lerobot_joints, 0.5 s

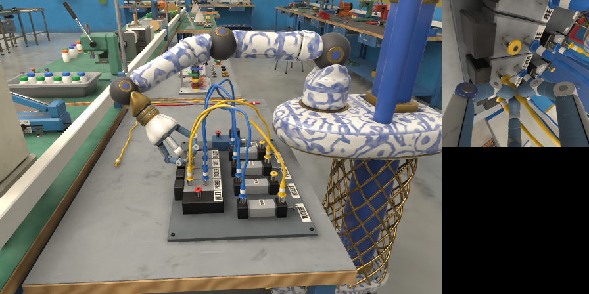R joints 7 82 59 52 -25 96 -126, 495 224 892, -66 26 -70, -66 24 71, 8, tips 0 -11 130, 12 6 132, -11 5 132. Torso joints 569. Base. Camera 457 984 1309, -5 -89 -45, -100 6 -1
{"j1.pos": 7.1, "j2.pos": 82.0, "j3.pos": 58.6, "j4.pos": 52.2, "j5.pos": -24.7, "j6.pos": 96.4, "j7.pos": -125.5, "grip.pos": 6, "thumb_x.pos": 0.0, "thumb_y.pos": -10.8, "thumb_z.pos": 130.0, "index_x.pos": 11.9, "index_y.pos": 5.7, "index_z.pos": 132.1, "middle_x.pos": -11.4, "middle_y.pos": 4.8, "middle_z.pos": 132.3, "t1.pos": 568.6, "forward.pos": 0.0, "left.pos": 0.0, "turn_left.pos": 0.0}

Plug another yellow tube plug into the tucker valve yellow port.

{"j1.pos": 7.3, "j2.pos": 79.2, "j3.pos": 57.9, "j4.pos": 56.9, "j5.pos": -27.5, "j6.pos": 92.5, "j7.pos": -125.8, "grip.pos": 0, "thumb_x.pos": 0.0, "thumb_y.pos": -11.1, "thumb_z.pos": 130.6, "index_x.pos": 3.0, "index_y.pos": 4.0, "index_z.pos": 126.1, "middle_x.pos": -1.4, "middle_y.pos": 4.8, "middle_z.pos": 126.3, "t1.pos": 568.5, "forward.pos": 0.1, "left.pos": 0.0, "turn_left.pos": 0.0}
